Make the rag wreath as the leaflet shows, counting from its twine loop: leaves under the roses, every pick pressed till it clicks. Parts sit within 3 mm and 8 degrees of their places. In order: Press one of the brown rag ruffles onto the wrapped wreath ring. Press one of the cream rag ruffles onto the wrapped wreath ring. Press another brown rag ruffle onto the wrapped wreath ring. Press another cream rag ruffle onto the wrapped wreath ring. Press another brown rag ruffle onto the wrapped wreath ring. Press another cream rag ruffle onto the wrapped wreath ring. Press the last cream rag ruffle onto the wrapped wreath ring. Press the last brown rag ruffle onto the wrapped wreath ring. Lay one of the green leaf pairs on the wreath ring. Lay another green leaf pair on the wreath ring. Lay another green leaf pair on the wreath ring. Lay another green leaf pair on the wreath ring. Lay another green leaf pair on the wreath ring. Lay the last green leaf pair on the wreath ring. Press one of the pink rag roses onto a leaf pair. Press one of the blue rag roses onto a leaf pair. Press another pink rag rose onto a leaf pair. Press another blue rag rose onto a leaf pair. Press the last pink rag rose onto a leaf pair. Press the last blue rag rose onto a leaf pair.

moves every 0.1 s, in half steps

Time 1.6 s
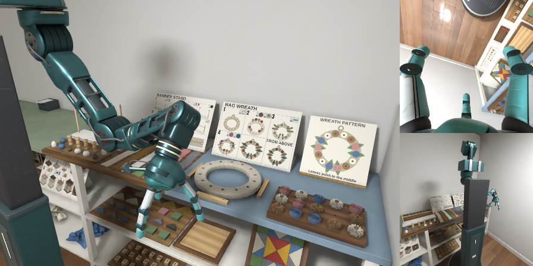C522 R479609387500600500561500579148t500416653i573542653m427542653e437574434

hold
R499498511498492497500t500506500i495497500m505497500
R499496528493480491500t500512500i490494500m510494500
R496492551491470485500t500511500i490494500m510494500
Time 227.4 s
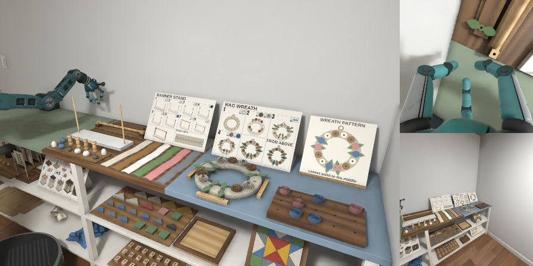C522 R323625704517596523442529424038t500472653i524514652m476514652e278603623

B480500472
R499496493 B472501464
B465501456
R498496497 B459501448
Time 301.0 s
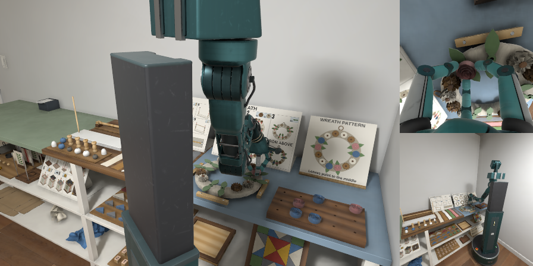C522 R563653518501600500408500462038t500474652i524514651m476514651e527605448

R500494500
hold
hold
hold
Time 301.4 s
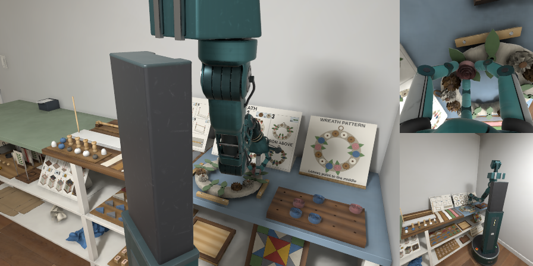C522 R563652518501600500408501462038t500474652i524514651m476514652e527605449

hold
hold
R502510499t500517493i479488490m521488490
R502520499t500499500i499500500m501500500
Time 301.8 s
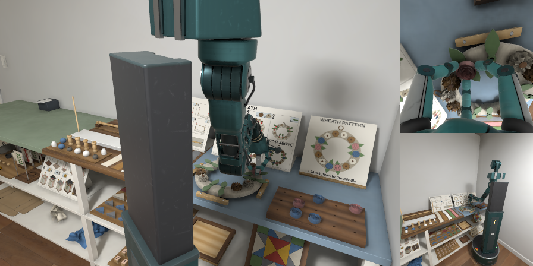C522 R563653518501600500408501462038t500474652i524514651m476514652e527605448

R499516498i501500500m499500500
R499502498t500499500i501501500m499501500
R499486498t500499500i501501500m499501500
R502468499t500499500i502501500m498501500
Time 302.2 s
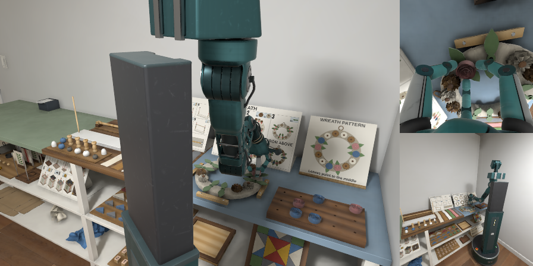C522 R563653517500600500408500462043t500470652i526515652m474515652e527605448

R513452490500502500500t500496500i504502500m496502500
R529450472500504500500t500495500
R555470450500504500500
R579492432500504500500
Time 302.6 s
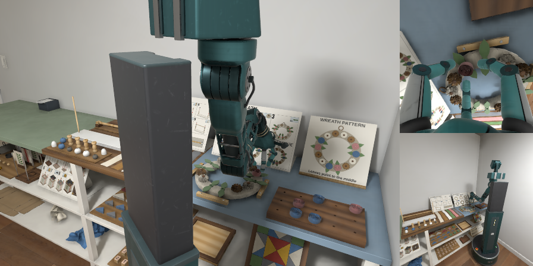C522 R569644512501600500407501464052t500466652i529517652m470517652e529606446

R588504424500504500500
R590506423500504500500
R587506423498504501500
R587506423500506500500
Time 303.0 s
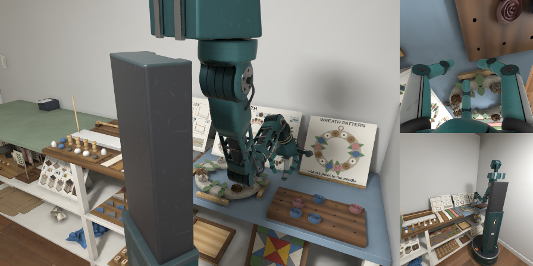C522 R589645495500600500406500467052t500465652i530517652m470517652e535608438

R587506423499506498500
R585506424499504498500
R579506432499504498500
R569506439500504500500
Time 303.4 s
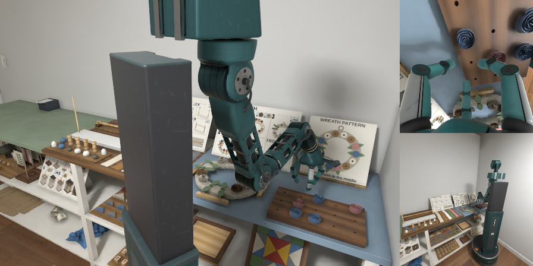C522 R607646479500600500405500470052t500465652i530517652m470517652e541608433

R553504454
R537502469500502497500
R519500485
hold
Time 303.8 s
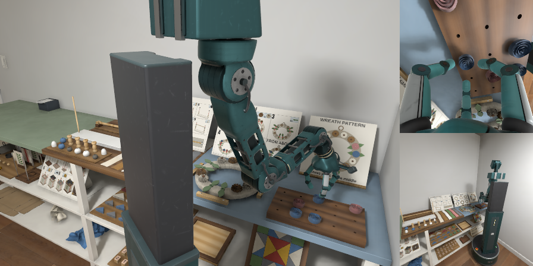C522 R615647471500600500404500472052t500465652i530517652m470517652e545607430

hold
hold
hold
R500518500498500501500
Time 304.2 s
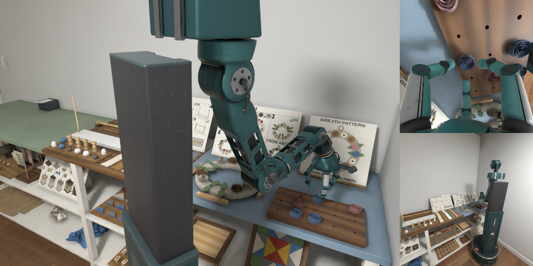C522 R615647471501600500404501472052t500465652i530517652m470517652e545607430

R500534500
R500542500
R500538500
R500524500
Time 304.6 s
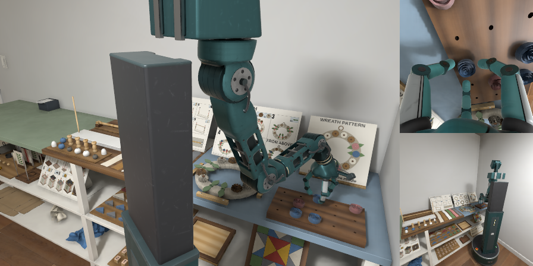C522 R615655471500600499404500472052t500465652i530517652m470517652e544607430

hold
hold
hold
Rt500505500i496498500m504498500
R500502500t500510500i491495500m509495500
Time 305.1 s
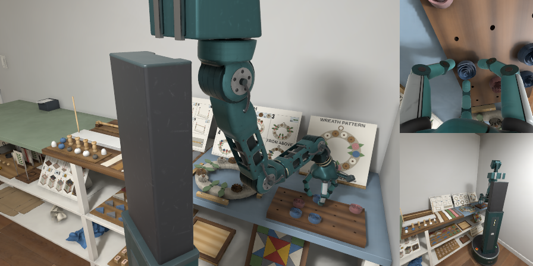C522 R615656471500600500404500472051t500466652i529517652m471517652e544607430

Rt500507498i491495497m509495497
R500502500t500501500i500500501m501500500
Rt500509497i489493496m512493496
R500496500t500522491i474485486m526485486
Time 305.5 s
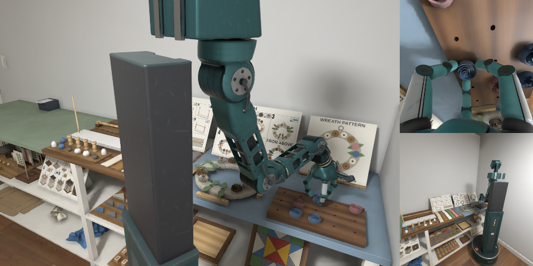C522 R615656471500600500404500472041t500472652i525514652m475514652e544607430

R500484500t500532483i462478473m538478474
R500468500
R500450500
R494436502501496502500
